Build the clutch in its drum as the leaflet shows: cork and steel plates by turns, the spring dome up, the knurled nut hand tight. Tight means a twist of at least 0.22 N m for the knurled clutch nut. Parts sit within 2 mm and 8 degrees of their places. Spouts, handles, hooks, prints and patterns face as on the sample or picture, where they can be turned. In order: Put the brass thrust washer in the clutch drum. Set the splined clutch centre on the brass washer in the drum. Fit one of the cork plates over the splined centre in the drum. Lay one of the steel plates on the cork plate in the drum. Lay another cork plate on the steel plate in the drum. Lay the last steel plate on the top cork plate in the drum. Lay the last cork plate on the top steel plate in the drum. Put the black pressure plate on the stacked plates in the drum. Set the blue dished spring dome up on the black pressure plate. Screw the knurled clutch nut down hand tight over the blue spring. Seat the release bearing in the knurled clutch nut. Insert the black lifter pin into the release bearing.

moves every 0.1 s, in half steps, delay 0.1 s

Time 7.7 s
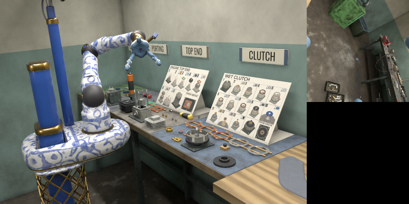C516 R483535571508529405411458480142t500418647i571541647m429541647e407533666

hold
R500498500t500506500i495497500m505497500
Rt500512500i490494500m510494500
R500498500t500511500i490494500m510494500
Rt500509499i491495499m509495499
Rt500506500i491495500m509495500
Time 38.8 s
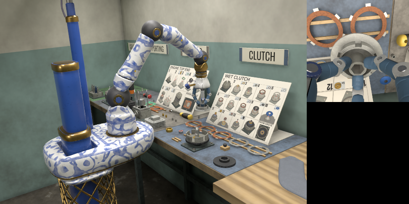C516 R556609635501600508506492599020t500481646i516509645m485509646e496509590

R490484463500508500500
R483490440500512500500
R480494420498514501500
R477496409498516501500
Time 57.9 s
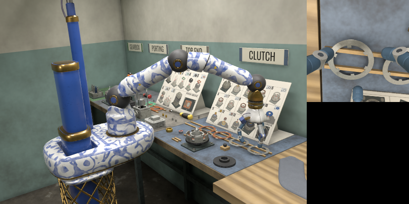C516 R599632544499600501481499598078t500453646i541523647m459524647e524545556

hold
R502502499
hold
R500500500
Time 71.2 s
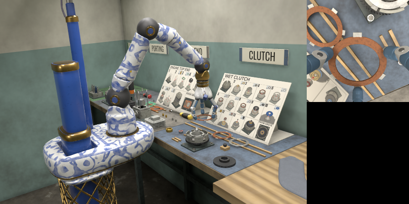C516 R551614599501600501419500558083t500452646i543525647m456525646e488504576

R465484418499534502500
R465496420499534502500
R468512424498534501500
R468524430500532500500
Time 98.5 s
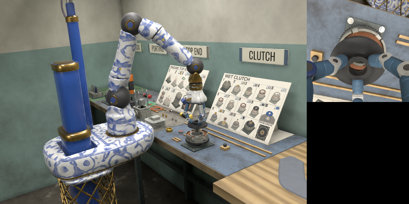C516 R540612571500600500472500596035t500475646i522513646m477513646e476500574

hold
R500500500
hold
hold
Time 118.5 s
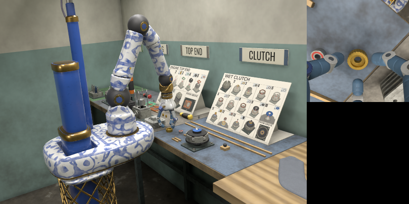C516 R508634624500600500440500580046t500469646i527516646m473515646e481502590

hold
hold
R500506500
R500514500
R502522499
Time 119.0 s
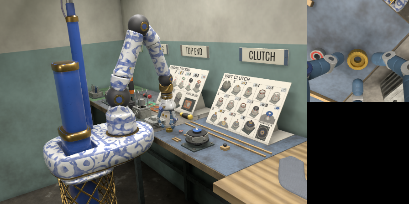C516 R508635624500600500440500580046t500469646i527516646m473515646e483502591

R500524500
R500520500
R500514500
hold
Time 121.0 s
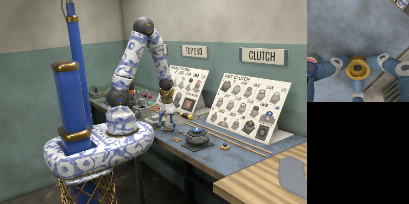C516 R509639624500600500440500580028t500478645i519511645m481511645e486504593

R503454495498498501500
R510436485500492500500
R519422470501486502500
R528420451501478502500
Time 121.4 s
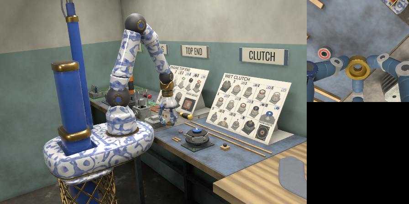C516 R511626620500600500436500577028t500478645i519511645m481511645e474499586

R535426440500470500500
R541442432500466500500
R542462428498464501500
R544480426498464501500
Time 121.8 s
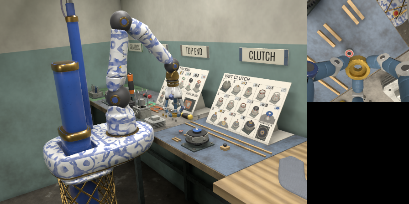C516 R519613606500600501419500559028t500478645i519511645m481511645e463496583

R544492426498464501500
R544498426500464500500
R542502426500464500500
R542500426498464499500
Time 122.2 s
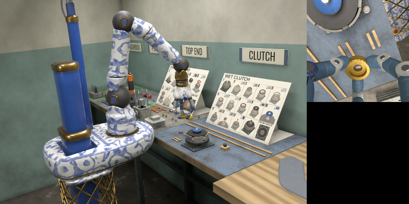C516 R529612590499600501407499536028t500478645i519511645m481511645e468497579

R542500428498464499500
R540502435500466500500
R535506440500470500500e530510467
R525510456499478498500e523510463
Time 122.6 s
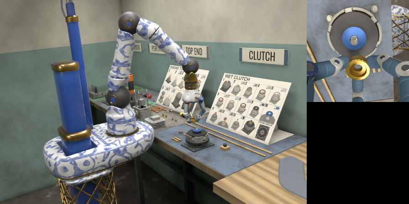C516 R537613576499600501401499512028t500478645i519511645m481511645e475499573

R515512473499486498500e515510465
R507510488e510506476
R503508497
hold
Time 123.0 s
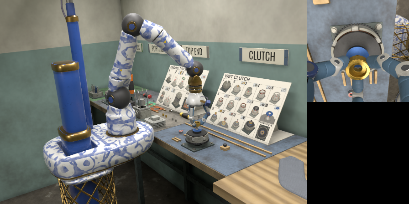C516 R540615572500600501400500505028t500478645i519511645m481511645e477501568

hold
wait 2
R500502500
R500504500
R500508500
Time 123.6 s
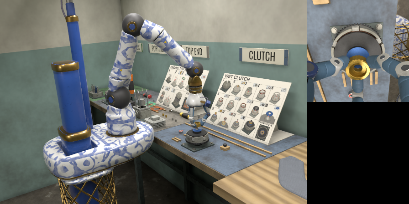C516 R540616572500600500400500505028t500478645i519511645m481511645e478501568

R498510501
R498510501
R500510500
R500510500
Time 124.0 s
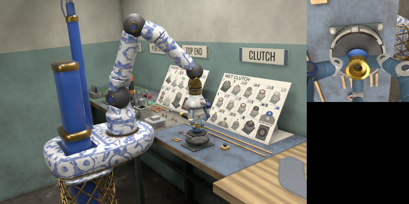C516 R540618572500600500400500506028t500478645i519511645m481511645e479501567

R500498500
hold
hold
hold
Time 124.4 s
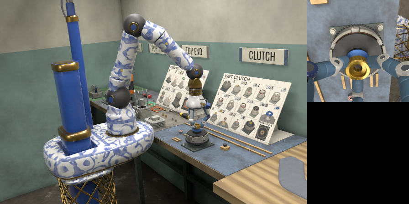C516 R540618572500600500400500505028t500478645i519511645m481511645e479501567

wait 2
R500500500498546501500
R500500500498592501500
R500500500499610498500
R500500500499612498500i476488487m522485486
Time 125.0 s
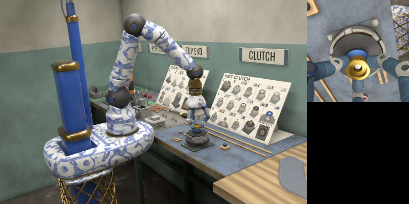C516 R540618572500600500412500547028t500478645i519511645m481511645e479501569

R500500500500612500500
R500500500501612502500
R500500500498612501500
R500500500498612501500
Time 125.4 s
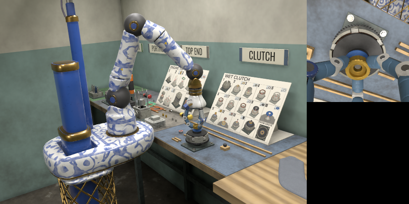C516 R540618572500600500476500597028t500478645i519511645m481511645e479501572

R500500500500612500500
R500500500500612500500
R500500500500612500500
R500500500498612501500
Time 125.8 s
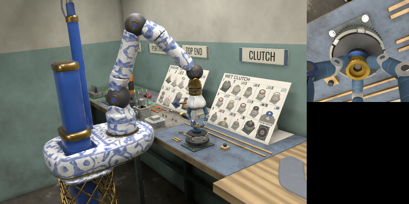C516 R540618572500600500556500583028t500478645i519511645m481511645e480501575

R500500500498612501500
R500500500500612500500
R500500500500610500500
R500500500500612500500
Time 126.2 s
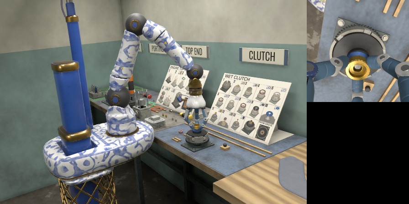C516 R540618572500600500600500503028t500478645i519511645m481511645e480501578

R500500500498612499500
R500500500498612499500
R500500500500610500500
R499500498500612500500e501500502
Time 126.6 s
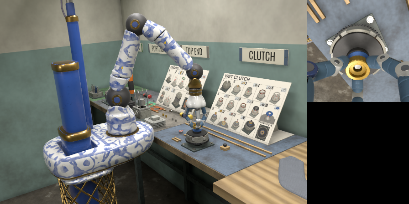C516 R540618572500600500577500436028t500478645i519511645m481510645e480501580

R499500498500612500500
R500500500499612498500
R500500500498612499500
R500500500498612501500
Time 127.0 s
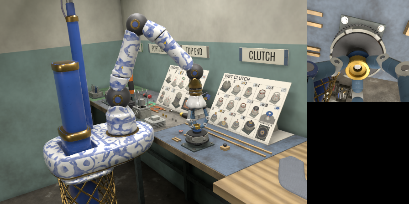C516 R540618572500600500493500400028t500478645i519511645m481510645e481501582

R500500500500610500500
R500500500499612498500
R500500500499612498500
R500500500500604500500t500514494i482490491m518489491
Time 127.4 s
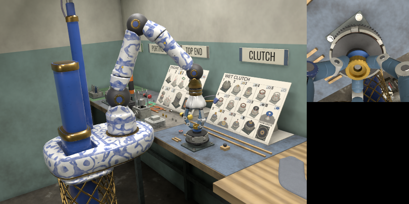C516 R540618572500600500428500431028t500478645i519511645m481510645e481501584

R500500500500566500500t500505498i494496497m506496497
Rt500499500i501500500m499500500
Rt500499500i501501500m499500500
Rt500498500i501501500m499500500
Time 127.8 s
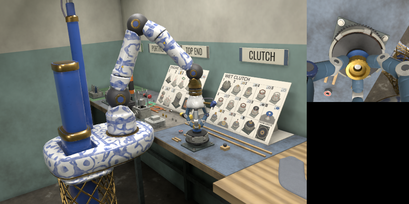C516 R540618572500600500407500464031t500476645i520511645m479512645e481501585

Rt500498500i501501500m498501500
Rt500495500i504503500m496502500
Ri505503500m495503500
Rt500496501i505503501m496503501
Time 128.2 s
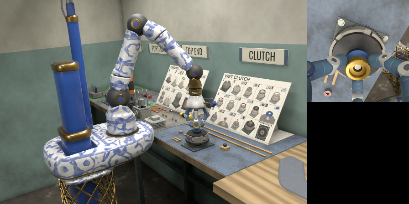C516 R540618572500600500407500463041t500471646i525514646m475514646e481501585

Rt500497501m497502501
R500500500500494500500
R500498500500454500500
R500498500501412502500
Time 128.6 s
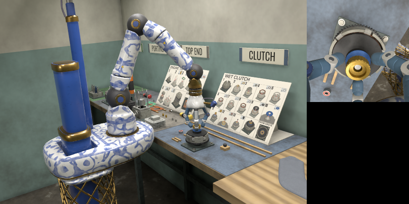C516 R540618572500600500418500443046t500469646i527515646m473515646e481501585

R499500498501392502500
R500500500500388500500
R500500500500388500500
R500500500500388500500
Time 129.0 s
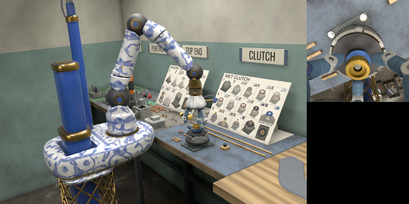C516 R540618572500600500477500403046t500469646i527515646m473515646e481501583

R500500500502388501500
R500498500502388501500
R500498500500388500500
R500500500500390500500
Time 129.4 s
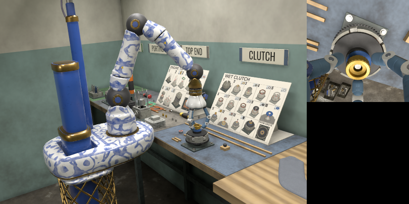C516 R540618572500600500565499424046t500469646i527515646m473515646e480501580

R500500500501388502500
R500500500502388501500
R500500500502390501500
R500500500500390500500
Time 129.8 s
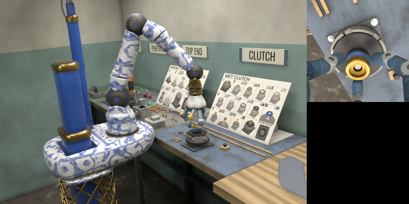C516 R540618572500600500599500487046t500469646i527515646m473515646e480501578

R500500500500388500500
R500500500500388500500
R500500500500388500500
R500500500501388502500e499500482
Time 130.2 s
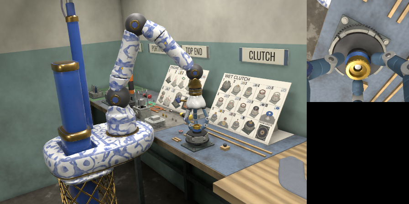C516 R540618572500600500576500565046t500469646i527515646m473515646e480501576

R500500500501388502500
R500500500502388499500
R500498500502388499500
R500498500500388500500
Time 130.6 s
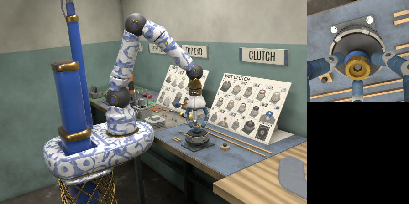C516 R540618572500600500503500600046t500469646i527515646m473515646e480501572

R500500500500388500500
R500500500500390500500
R500500500500390500500
R500500500500388500500t500503500i498499500m502499500
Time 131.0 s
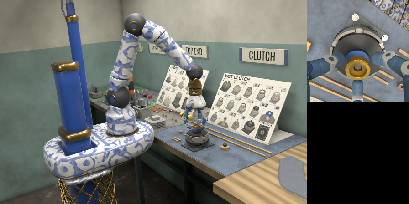C516 R540618572500600500421500561046t500469646i527515646m473515646e479501570

R500500500500388500500t500508500i493496500m507496500
R500500500501396502500t500504500i497498500m503499500
R500500500501434502500t500506498i492495497m508495497
Rt500502500i499499500m501499500
